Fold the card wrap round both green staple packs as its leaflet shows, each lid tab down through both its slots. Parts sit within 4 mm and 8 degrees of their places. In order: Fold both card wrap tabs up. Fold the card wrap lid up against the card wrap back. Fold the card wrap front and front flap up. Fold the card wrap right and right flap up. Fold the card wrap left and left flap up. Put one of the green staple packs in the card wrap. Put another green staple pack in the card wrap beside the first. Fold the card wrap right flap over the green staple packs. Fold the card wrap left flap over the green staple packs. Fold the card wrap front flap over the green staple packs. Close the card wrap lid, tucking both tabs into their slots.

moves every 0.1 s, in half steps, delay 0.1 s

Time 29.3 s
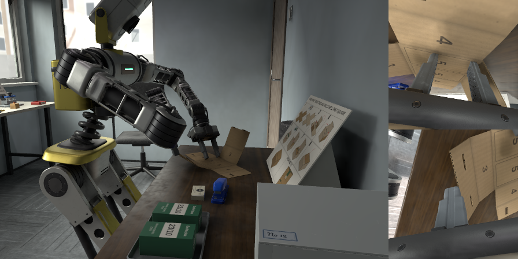C511 R482581513530594515583467544000e480540435 L517593545529580448588500548043e473516632

R484550492496500508500
R487544492492500516500
R488528494488500524500
R489520495487500527500
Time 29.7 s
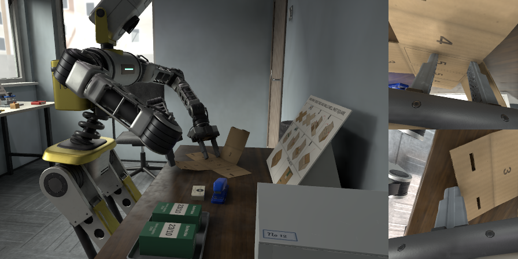C511 R478590511520597510586477545000e478544434 L517593545529580448588500548043e473516632

R490522497489500525500
R495518496491500519500
R499508498
hold
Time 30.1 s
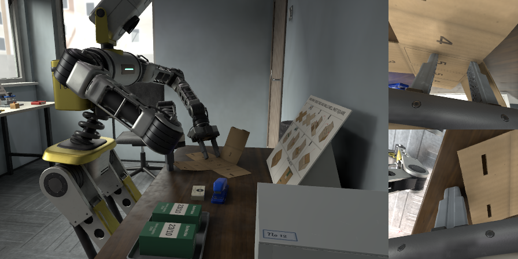C511 R477594510504600503588495547000e478545437 L517593545529580448588500548043e473516632

hold
R510502503
R518502507499498498500
R515498507504498492500
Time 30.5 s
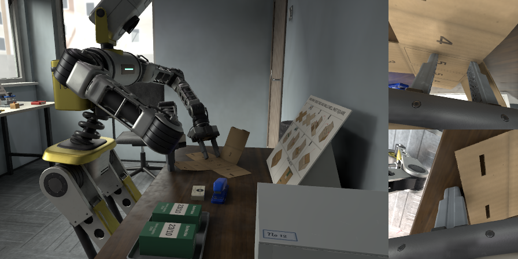C511 R478594511505600503588495547000e478545437 L517593545529580448588500548043e473516632

R507496502510500483500
R506492501512500476500
R507486502513500473500
R508482504514502472500
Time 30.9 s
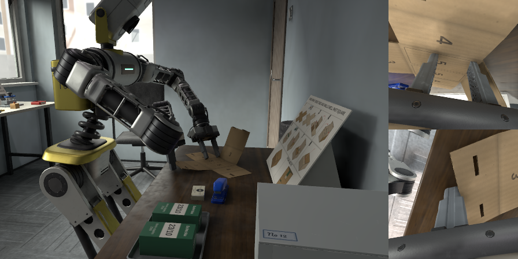C511 R480593512518598510586479547000e478544435 L517593545529580448588500548043e473516632

R509478506514500472500
R512474506516500474500
R515472507514500475500
R517470510510500480500
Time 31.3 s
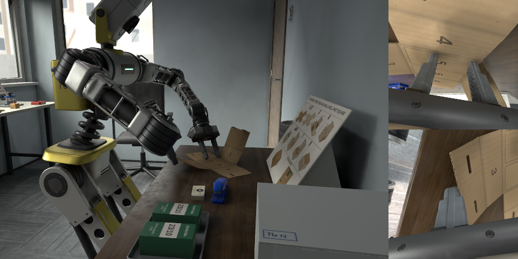C511 R482588513538590521580457542000e477544431 L517593545529580448588500548043e473516632

R520466510508500484500
R524464512
R528464514500500497500
R536466518500500497500
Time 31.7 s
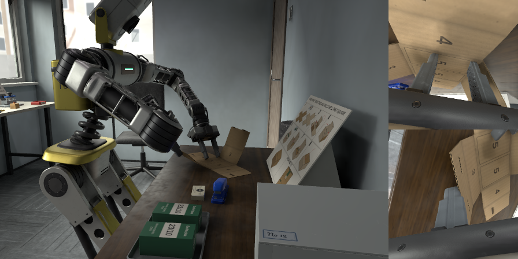C511 R486580515546585525575447540000e478542431 L517593545529580448588500548043e473516632

R541472522502500496500
R544484523504500492500
R544494523506500491500
R540508521502500496500
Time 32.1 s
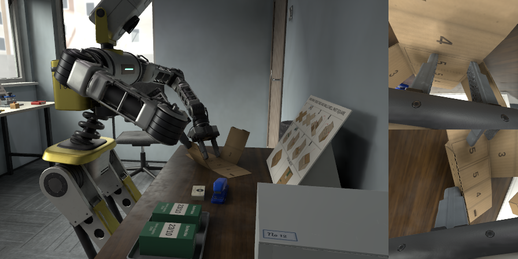C511 R495575520550582527572443539000e481538435 L517593545529580448588500548043e473516632

R537522517498500504500
R532534516494500512500e501510519
R526532516493500515500
R525524514
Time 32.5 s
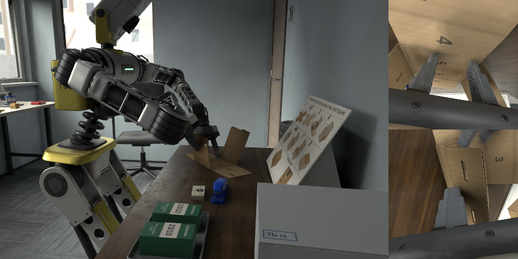C511 R502579524546585525575447540000e482539438 L517593545529580448588500548043e473516632

R527514513
R527512513500500497500
R527514513
R523514511500500497500
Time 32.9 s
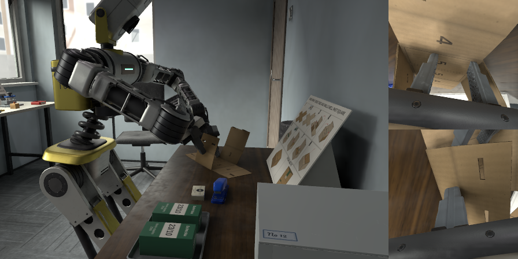C511 R508583527545586524575448541000e483539441 L517593545529580448588500548043e473516632

R519512509502500496500
R511508505
hold
hold
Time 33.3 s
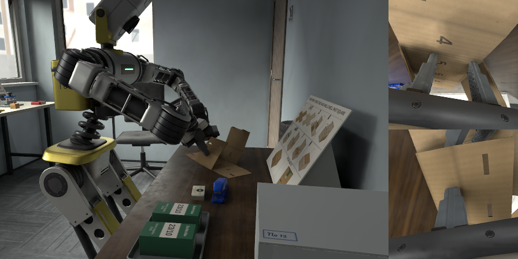C511 R511585529547585525574447540000e483540442 L517593545529580448588500548043e473516632

R490492493500500503500
R477484485498500504500
R465482479498500504500
R454484474498500504500
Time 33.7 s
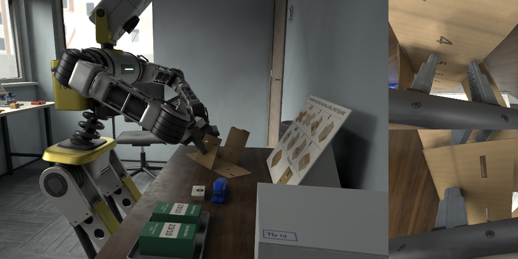C511 R507582526545586524575448541000e483539441 L517593545529580448588500548043e473516632

R443480470498500504500
R435480465496500505500
R432488465496500508500
R441498459495506514500
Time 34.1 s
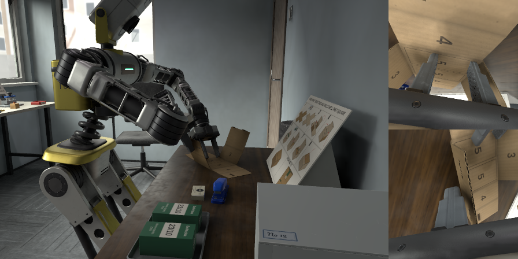C511 R494578519542588523577452542000e482539436 L517593545529580448588500548043e473516632

R479498434500534520500
R523492406505566524500
R550492399507582527500
R564494408507584527500
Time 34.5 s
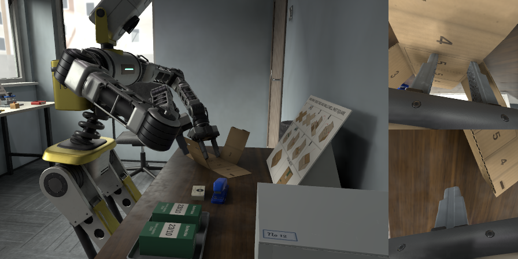C511 R493577503534593512593464512000e477540427 L517593545529580448588500548043e473516632

R584504436506582525500
R602516463506582525500
R611522486506582525500
R612524500508580524500
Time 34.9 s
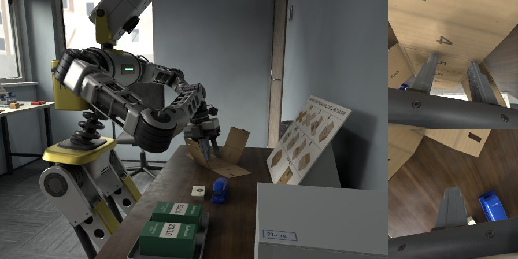C511 R512578491518598500586485452000e475540424 L517593545529580448588500548043e473516632

R606526507508574521500
R602528507506566518500
R580534508503544510500
R554540513
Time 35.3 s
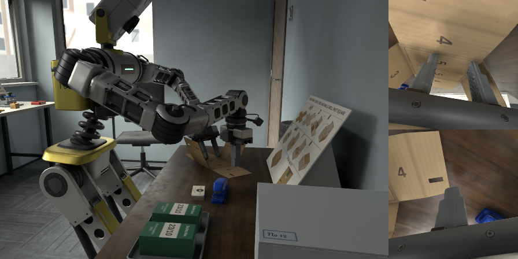C511 R535584492500600500550500414000e483538439 L517593545529580448588500548043e473516632

R531530509499502498500
R514512505
hold
hold
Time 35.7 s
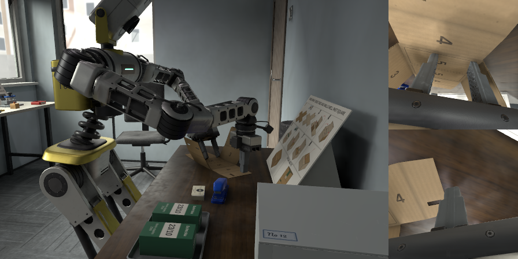C511 R540589493500600500547500412000e485537447 L517593545529580448588500548043e473516632

hold
hold
R501514502
R501526504
R499528506
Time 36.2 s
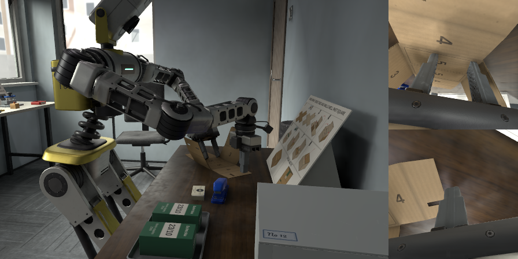C511 R540591493500600499547500412000e485538447 L517593545529580448588500548043e473516632

R499522506
R497512510
R495504511503500500500
R495500511511500505500
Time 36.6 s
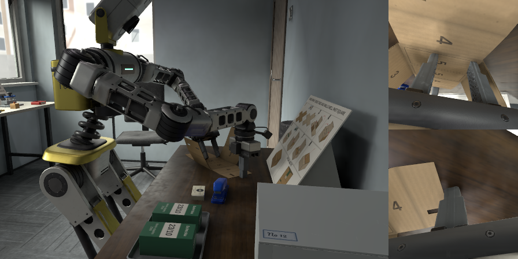C511 R540594494500600499547499412000e484539448 L517593545529580448588500548043e473516632

R498494507517500510500
R496486508522500514500
R496478508525500514500
R495472511524500512500
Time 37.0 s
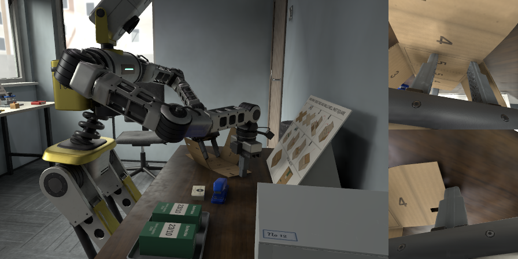C511 R539593495494599510547511412000e484539447 L517593545529580448588500548043e473516632

R495470514523498511500
R493468515519498509500e500502500
R492468516516500508500
R491470519512500506500
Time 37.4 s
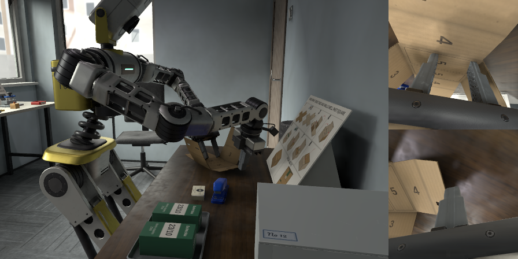C511 R538586497486596526545530416000e484539446 L517593545529580448588500548043e473516632

R493476518
R498500504
R507526490497500500500
R510542483493500498500
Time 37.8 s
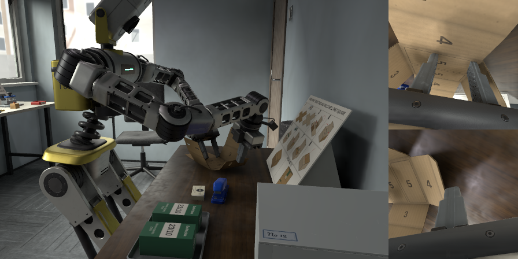C511 R537583499484594530545533417000e484538446 L517593545529580448588500548043e473516632

R508540487488500494500
R508532487482500489500
R508520487476500488500
R506518491473500487500
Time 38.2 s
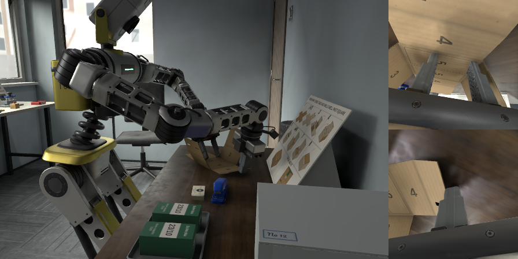C511 R539591496489597521546523415000e484540446 L517593545529580448588500548043e473516632

R504518495476500488500
R503512498487500492500
R502504499495500496500
hold
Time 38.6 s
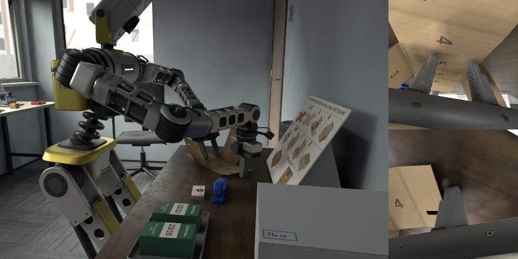C511 R540594494497600505547506412000e484540447 L517593545529580448588500548043e473516632

hold
R496502505
R491504511501500502500
R493500510509500506500
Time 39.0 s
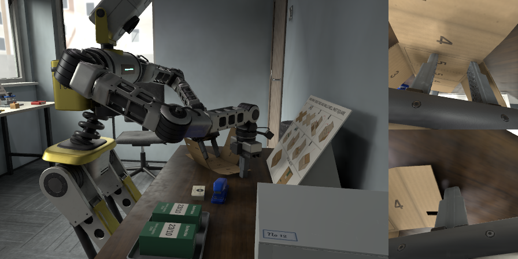C511 R540594494498600505547505412000e484540447 L517593545529580448588500548043e473516632

R496496508517500510500
R498494507524500512500
R498490507528500514500
R497486510529500516500
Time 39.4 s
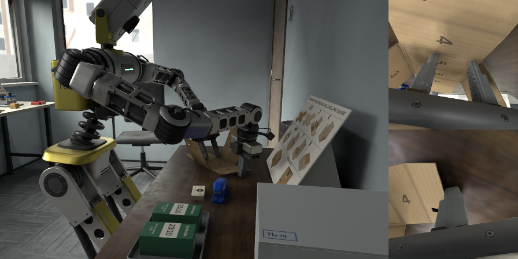C511 R539593496492598516547518413000e484540446 L517593545529580448588500548043e473516632

R495482511528500514500
R494480512527500513500
R494478512524500512500
R493476515521500512500
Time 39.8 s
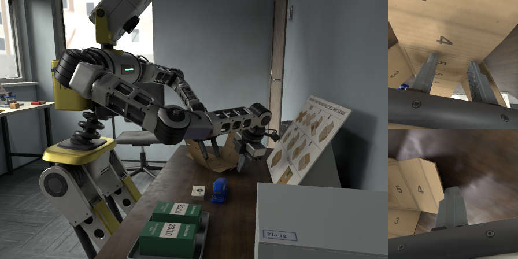C511 R537589498481591536543541420000e483540446 L517593545529580448588500548043e473516632

R491472519517500510500
R491470521
R488470524504500502500
R484470529505500504500
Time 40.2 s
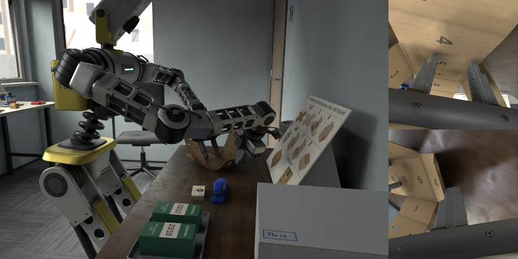C511 R535582502475585547540553425000e484540446 L517593545529580448588500548043e473516632

R482474533509500506500
R481476539512500506500
R483482537512500506500e495514514
R495498514512500506500e495512511
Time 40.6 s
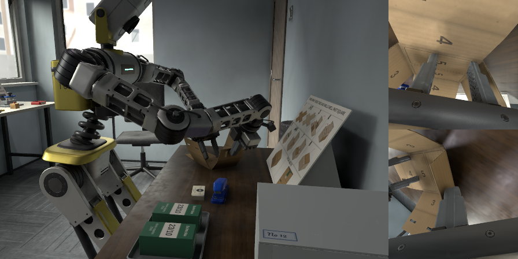C511 R532577509472581552538559429000e483541447 L517593545529580448588500548043e473516632

R507514490512500506500
R505522489508500504500
R500522503
R495522511
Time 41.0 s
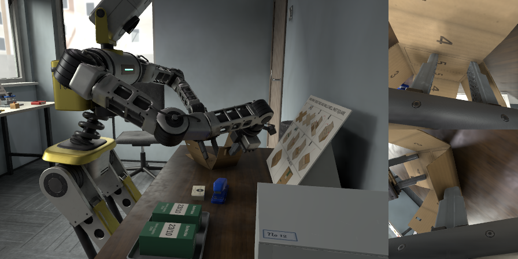C511 R531578509469575558536566434000e483543448 L517593545529580448588500548043e473516632

R494520512497500500500
R493516515493500498500
R491510519487500492500
R488502524483500490500
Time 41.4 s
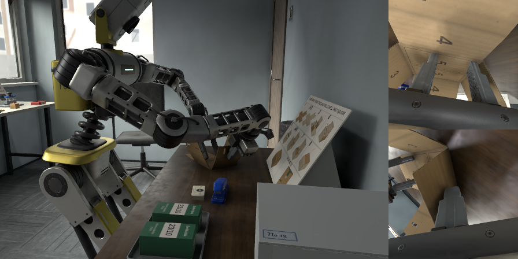C511 R530582512470577556536564432000e482544449 L517593545529580448588500548043e473516632

R486498528481500491500
R487498529485500493500
R486504528492500496500
R487510527
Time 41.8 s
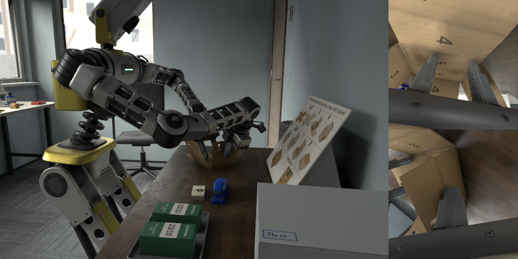C511 R527582518475585546541552425000e482544451 L517593545529580448588500548043e473516632

R489516525501500502500
R490518520
R492516516501500502500
R495510511
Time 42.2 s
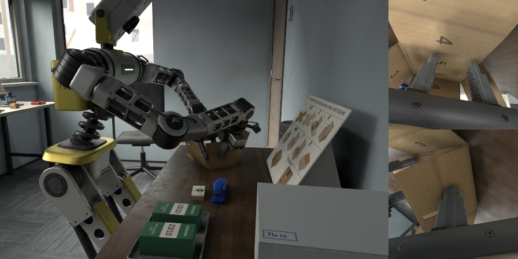C511 R524584523475585546541552425000e481546454 L517593545529580448588500548043e473516632

hold
hold
R500500500
R502498499
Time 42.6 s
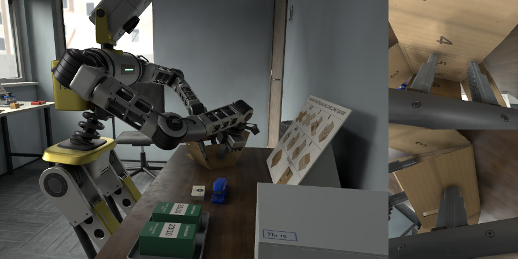C511 R523586524475585546540553425000e481546454 L517593545529580448588500548043e473516632

R506492488
R513482473499500498500
R521480460496500498500
R525482452496500498500
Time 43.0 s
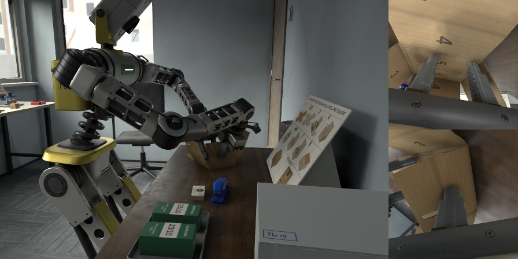C511 R525584521475585546541552425000e481545453 L517593545529580448588500548043e473516632

R529486444496500498500
R532488439496500498500 L498508504501500502460
R532496442492500496500 L489490515501500502460
R528502450490496493500 L478470531503502500460
